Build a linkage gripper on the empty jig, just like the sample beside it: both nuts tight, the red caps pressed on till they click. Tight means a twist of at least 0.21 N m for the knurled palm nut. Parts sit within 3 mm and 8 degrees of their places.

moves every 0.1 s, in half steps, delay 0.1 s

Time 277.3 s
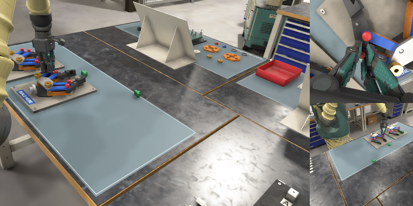C533 R387642532499600501483501401011e409497452

hold
hold
hold
hold
hold
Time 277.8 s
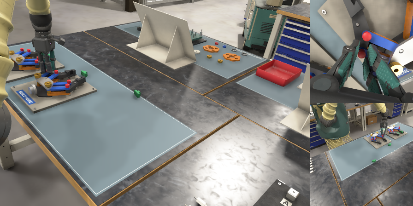C533 R387641532500600502483502401019e409496452

R504478497e511490490
R514458496500500500540e521480478
R545458491500496500540e540478473
R579470485498490500540e563484474
R604486481498482500527e585490474
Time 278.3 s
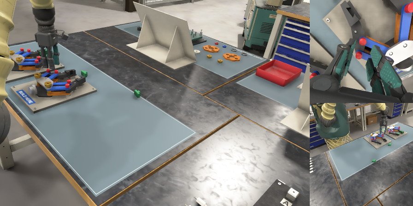C533 R394634530500600502485502401046e414493448

R620496477500474498500e599496472
R623500474500472498500
R622498477498472500500
R624500476498474498500e600508466
R624500476500474498500e597512462
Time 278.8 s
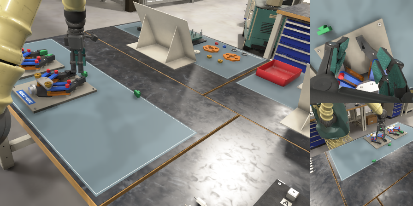C533 R427633524499600501510501400060e441492439

R624500476500472498500e595516459
R624502476500472498500e593520459
R622508477500472498500e589524460
R620516477500474498500e585530462
R618522477498476498500e580534467
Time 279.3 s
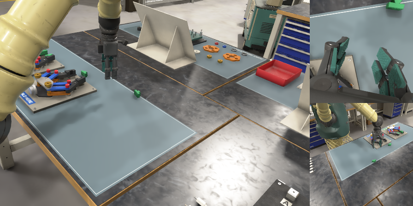C533 R464635517499600501538501407060e473499425

R610524480500480498500e568534471
R585522485500488498500e549528478
R555514489e528518487
R526504496
hold
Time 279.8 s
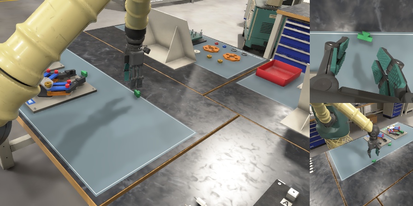C533 R485640513500600501547501412060e486506420

hold
hold
R498518500500498500492
R498538500
R498552500500498500500
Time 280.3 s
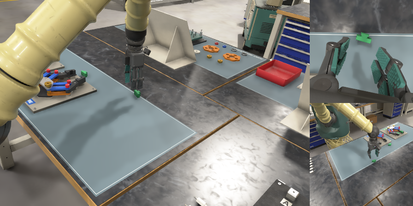C533 R485644513500600500548500412052e486507422

R498552500
R498538498500498500500e505518517
R498522498e507512509
R498512498e503506506
Re500502502
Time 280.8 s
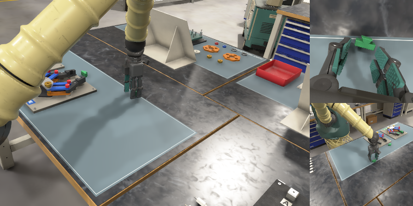C533 R484653513500600500549500413052e486511427

hold
hold
R500498500500500500460
R500500500500500500460
R500500500500500500460
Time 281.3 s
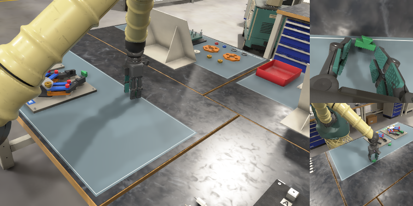C533 R484653513500600500549500413037e487512427

R500500500500500500463
hold
R498500500
hold
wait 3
R498472500
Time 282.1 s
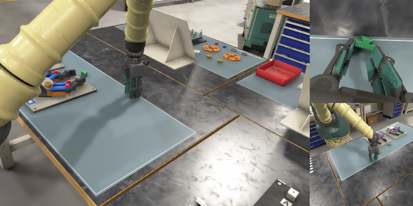C533 R484653513500600500549500413036e486512427

R498444500
R494426499500496498500e496470464
R486426502500492498500
R471438509500478500500
R450454516498462500500
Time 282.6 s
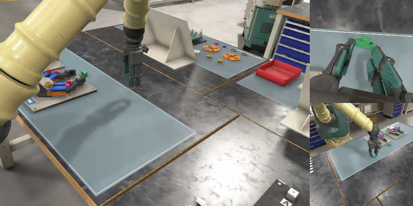C533 R481636514500600501556501417036e485505419

R430470521498446500500e499504504
R415482526500432500500e504514514
R409494527500426500500e502518524
R407498527500426502500e499518533
R405500527500426502500e498522537
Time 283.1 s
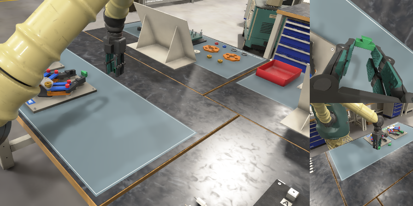C533 R459632521501600500594500467036e484507424

R405500527500426500500e494524539
R405502527500426500500
R405500527500424502500
R405500527498424502500
R407500527500428502500e482526550
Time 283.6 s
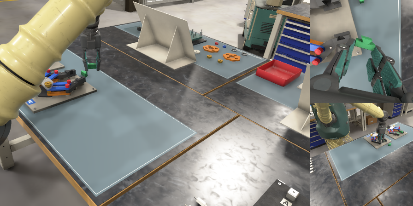C533 R432632528501600500592499538036e480513437

R411508526500438500500e479526548
R423516522500452500500
R448528514500472502500
R477532508500488502500
R494524501
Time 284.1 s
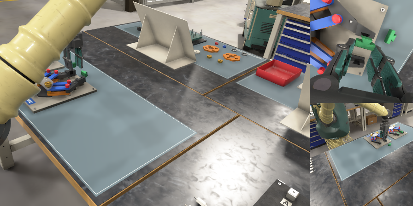C533 R416636533501600500572499569036e474518447

R500510500
R500502500
hold
hold
hold
R500504500
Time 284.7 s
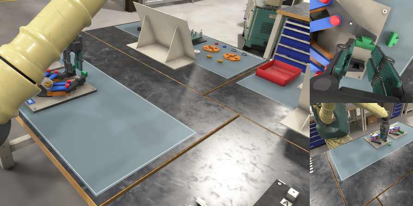C533 R416639533500600500572500570036e473519449

R502508500500498502500
R502510500
R502510500
R500510500
R498510498
